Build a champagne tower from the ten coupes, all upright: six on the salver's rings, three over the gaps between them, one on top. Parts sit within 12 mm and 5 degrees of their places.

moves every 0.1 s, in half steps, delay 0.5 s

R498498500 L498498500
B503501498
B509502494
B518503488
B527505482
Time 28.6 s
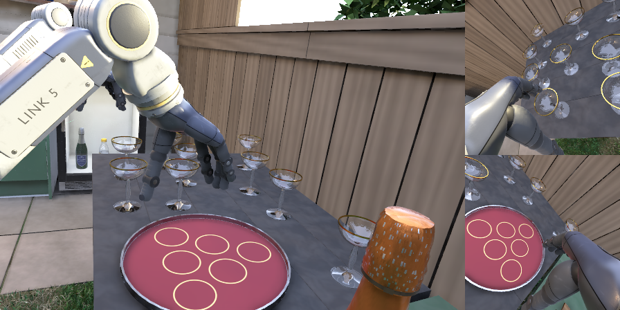C518 R484551360500600500573500569096t515488623i521606624m504606625r487607622l472604602e427554304 L414548472500600500427500432096t515512623i521394624m504394625r487393622l472396602e370549405

B536507477
B543508472
B549508468
L498500500 B553509465
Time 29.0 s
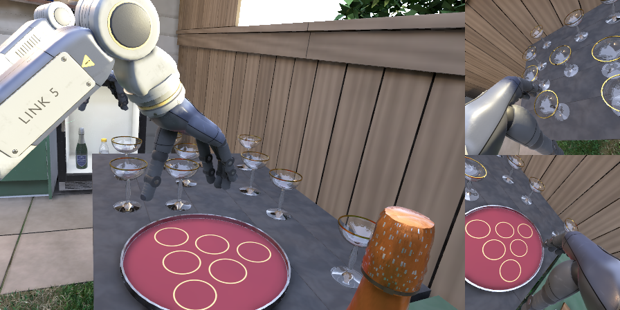C518 R487551360500600500575500567096t515488623i521606624m504606625r487607622l472604602e429554306 L420548473500600500425500434096t515512623i521394624m504394625r487393622l472396602e374549408

B556509463
B558510462
R496498500 B558510462
B557510463
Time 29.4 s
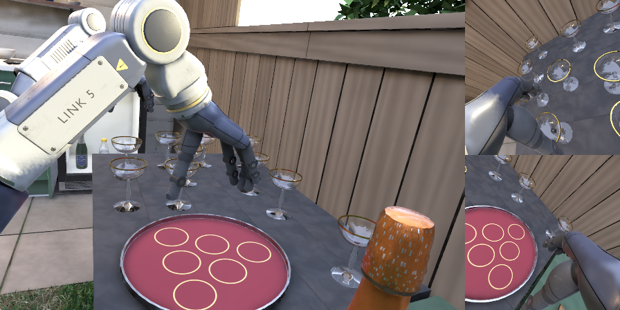C518 R497551363500600500579500561096t515488623i521606624m504606625r487607622l472604602e435554312 L438548480500600500421500439096t515512623i521394624m504394625r487393622l472396602e388549419

B554509464
B550508467
B544507471
B538507476
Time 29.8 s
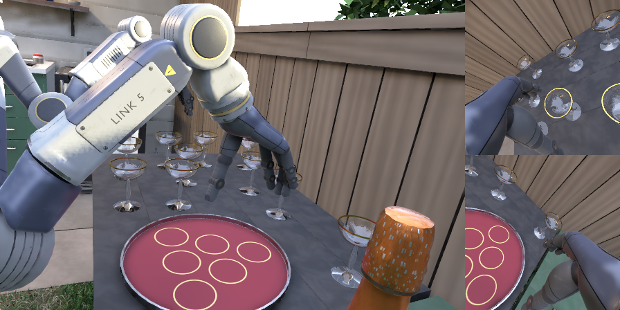C518 R512551363500600500586500551096t515488623i521606624m504606625r487607622l472604602e444554321 L467548487500600500414500449096t515512623i521394624m504394625r487393622l472396602e410549432

B530506480
L494498502 B521504486
B512502492
hold
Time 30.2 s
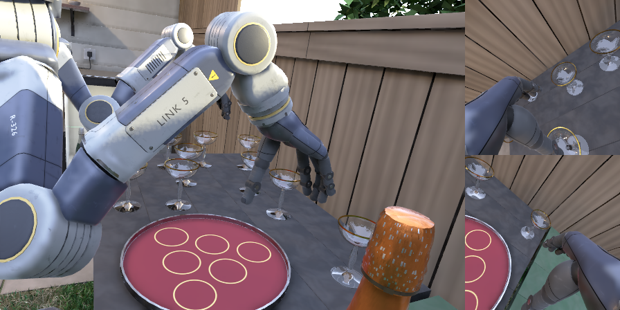C518 R525551363499600500591501542096t515488623i521606624m504606625r487607622l472604602e453554327 L493548490499600500409500458096t515512623i521394624m504394625r487393622l472396602e430549441

hold
hold
hold
hold
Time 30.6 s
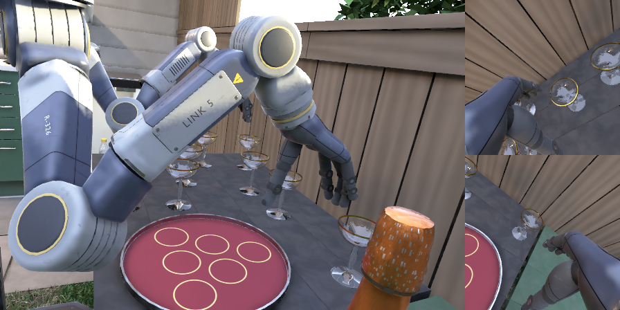C518 R531551362499600500592501538096t515488623i521606624m504606625r487607622l472604602e457554330 L504548491499600500407500462096t515512623i521394624m504394625r487393622l472396602e440549444

hold
hold
hold
hold
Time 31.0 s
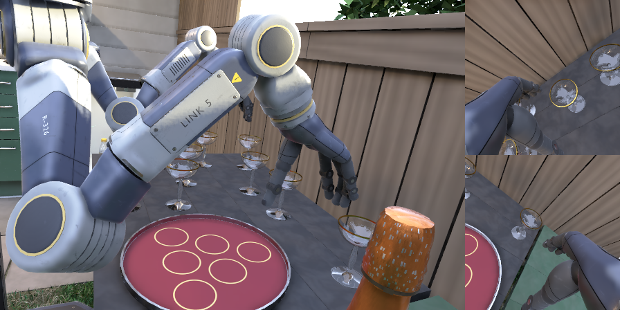C518 R530551362500600500592500538096t515488623i521606624m504606625r487607622l472604602e457554330 L504548491500600500407500462096t515512623i521394624m504394625r487393622l472396602e440549444

R498500502 L498500502
Re494496504 L498502502e494496502
Re490492507 Le488494501
Re486490509 Le486490501
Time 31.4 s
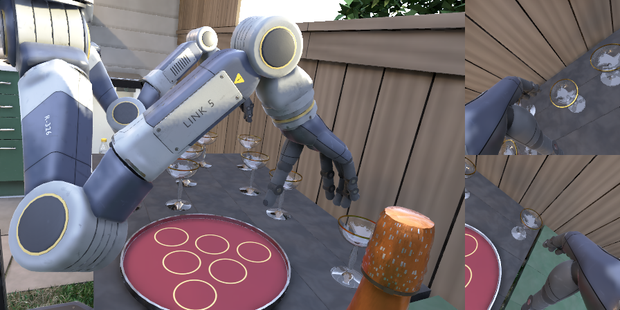C518 R530551362500600500592500538096t515488623i521606624m504606625r487607622l472604602e457554330 L504548491500600500408500462096t515512623i521394624m504394625r487393622l472396602e440549444

Re485490511 Le484490501
Re483488513 Le482486501
Re481484515 Le480484501
R498500500e479482515 Le478482503
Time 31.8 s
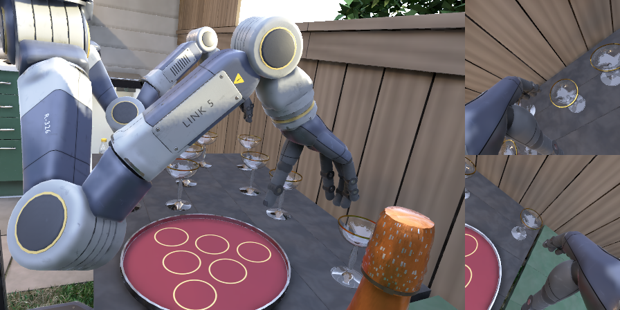C518 R530551362499600500592501538096t515488623i521606624m504606625r487607622l472604602e456553330 L504548491500600500407500462096t515512623i521394624m504394625r487393622l472396602e439548444

Re477482517 Le476482503
Re479480517 Le476482503
Re479480517 Le478480505
Re481478517 Le478480505
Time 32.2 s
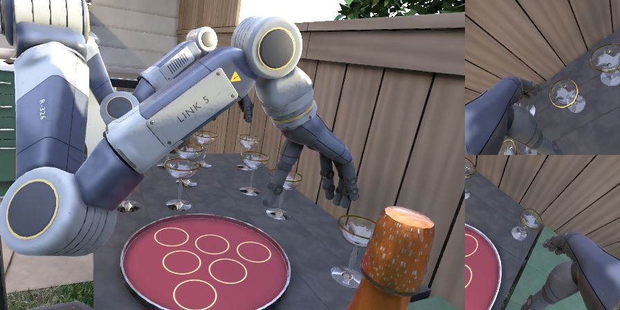C518 R530551362499600500592501538096t515488623i521606624m504606625r487607622l472604602e453551333 L504548491499600500408500462096t515512623i521394624m504394625r487393622l472396602e435545444

Re483480517 Le480480505
Re485480515 Le482482503
Re487482511 L498498500e486484503
R498496500e489484509 Le488486503
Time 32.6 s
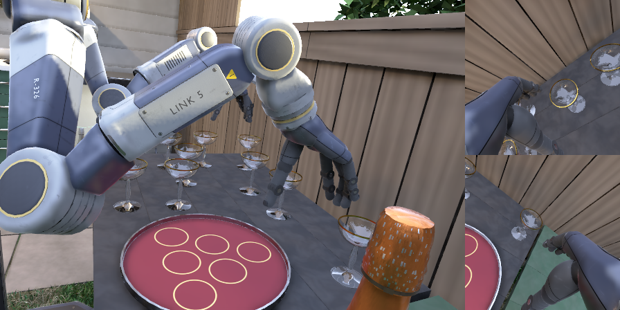C518 R530551362499600500592500538096t515488623i521606624m504606625r487607622l472604602e448546337 L504548491500600500408500462096t515512623i521394624m504394625r487393622l472396602e430541445

Re494488508
hold
hold
hold
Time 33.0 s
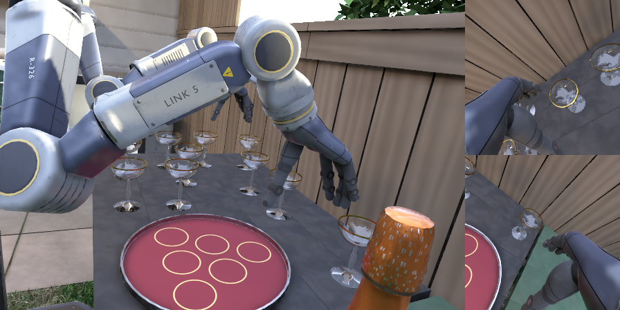C518 R530552362499600500592500538096t515488623i521606624m504606625r487607622l472604602e444542340 L504548491500600500407500462096t515512623i521394624m504394625r487393622l472396602e425537446

hold
R496496502
hold
hold
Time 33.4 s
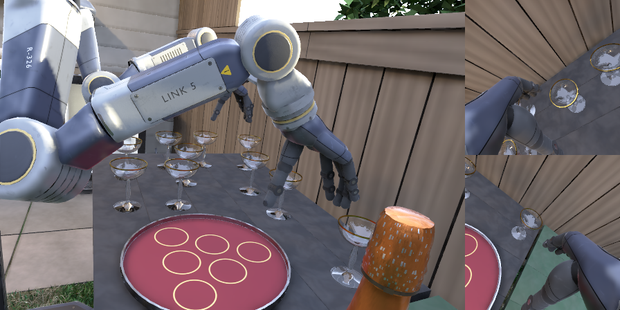C518 R530552362499600500592501538096t515488623i521606624m504606625r487607622l472604602e443541341 L504549491500600500407500462096t515512623i521394624m504394625r487393622l472396602e424536446

Lr500501500
Li501500500m501500500r500518501l500505503
Li502500500r500547490l503533506
Li502500500m502500500r502563461l507560489
Lr503545449l507558460
Lr502519457l502530455
Ll501505469
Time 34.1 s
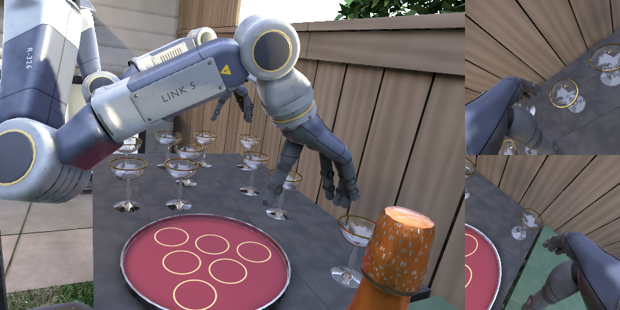C518 R530551362500600500592500538096t515488623i521606624m504606625r487607622l472604602e443541341 L504548491500600500407500462096t515512623i522394624m504394625r487404623l472399604e424536446

Lr500500494l501499491
Lr500500498l501500496
Rr500499500
Ri501500500m501500500r500482501l500495503
